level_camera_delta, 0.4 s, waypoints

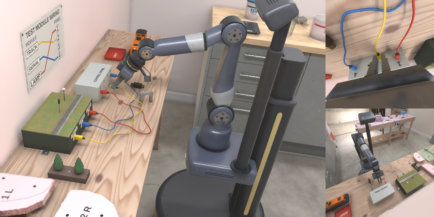R -136 720 1268, -56 82 8, -14 0 -99, 12. Base. Camera 771, 5 54 84, 100 -10 0

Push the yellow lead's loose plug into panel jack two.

R492500501500500500488 B500500500
